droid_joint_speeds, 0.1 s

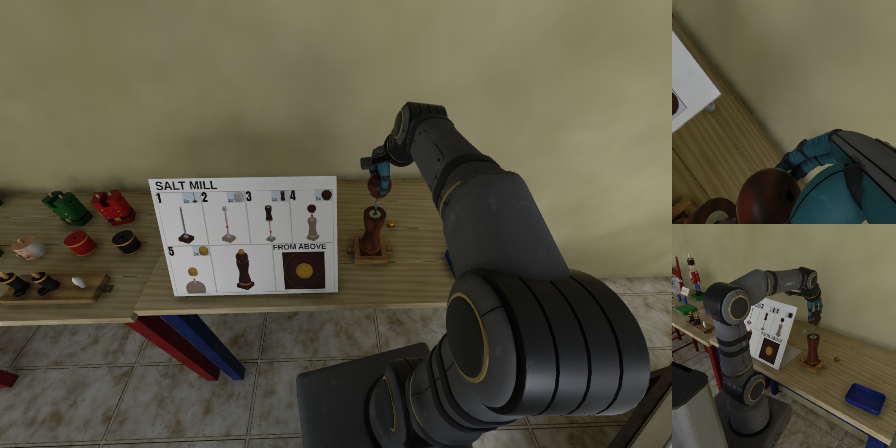R joints 8 -9 -5 108 6 44 -11, 462 -67 1055, 0 -1 -100, 100 -8 0, 49, tips 13 8 104, 20 70 105, 5 70 105. Torso joints 475. Base. Camera 16 140 1446, 65 -16 -74, -23 -97 0

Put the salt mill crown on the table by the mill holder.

[0.05, 0.08, -0.15, -0.09, 0.14, 0.03, -0.27, 0.57, 0.000, 0.000, 0.000, 0.000, 0.000, 0.000, 0.000, 0.000, 0.000, 0.000, 0.000, 0.000, 0.00]
